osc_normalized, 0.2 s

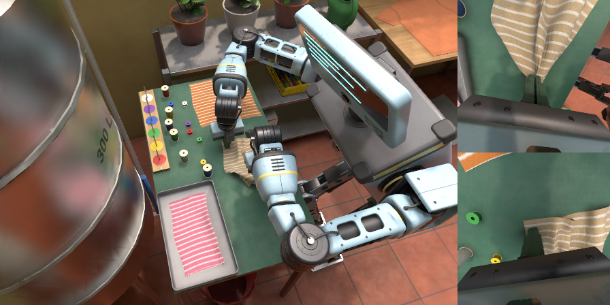R 463 -215 14, 0 -1 -100, -100 0 0, 0. L 396 -29 64, -1 0 -100, -100 0 1, 2. Base. Camera 647 459 983, -15 -54 -82, -96 27 0

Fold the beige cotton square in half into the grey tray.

[0.044, 0.009, -0.011, 0.000, 0.000, 0.000, 1.00, 0.000, 0.000, 0.000, 0.000, 0.000, 0.000, 1.00, 0.000, 0.000, 0.000]
